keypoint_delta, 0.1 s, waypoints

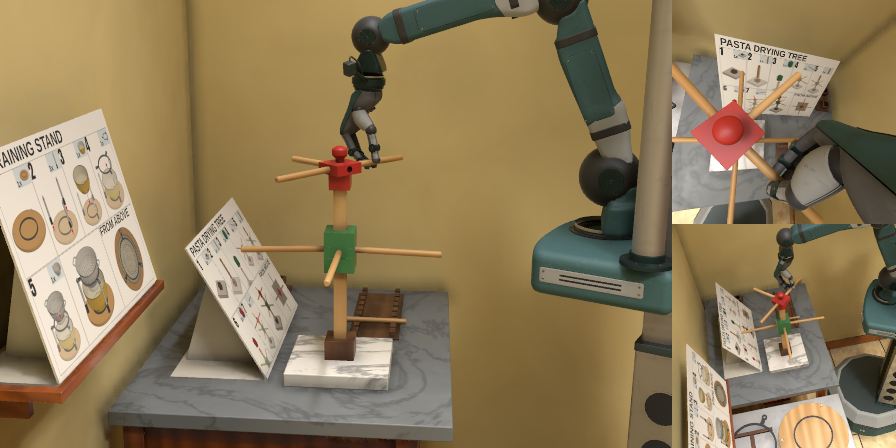R 67 340 1770, 37 82 -43, -57 57 60, 7, tips 15 35 124, 21 57 125, 3 57 125. Base. Camera 754, 0 26 97, 100 0 0

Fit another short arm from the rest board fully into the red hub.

R478501489506496499516490491t501512496i500493498m500496498 B499500500
